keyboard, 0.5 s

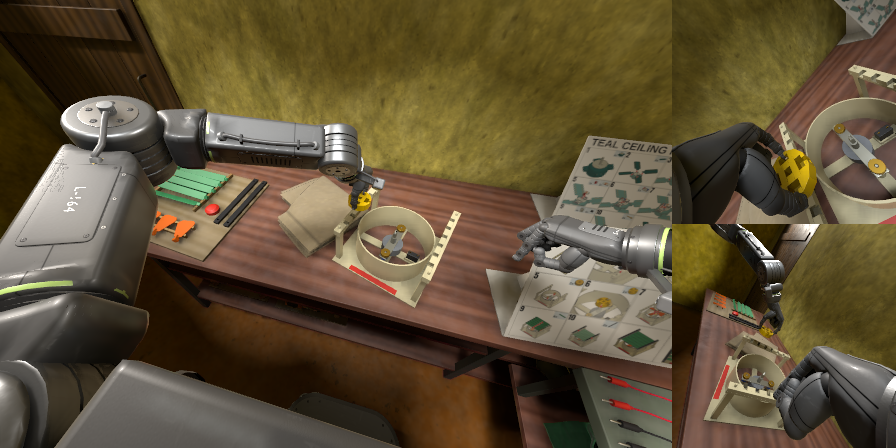R 309 333 218, -26 95 16, -50 -27 82, 0, tips 18 37 68, 14 40 105, 5 37 63, -9 34 55, -19 32 50. L 58 394 431, -1 100 0, -46 -1 -89, 32, tips 13 -8 104, 13 -68 105, 6 -37 53, -9 -36 47, -18 -35 43. Base. Head 14 49. Camera 1415, 0 75 66, 100 0 0

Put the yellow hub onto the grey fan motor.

R> d1 L> d88 f39 s4 e5 x15
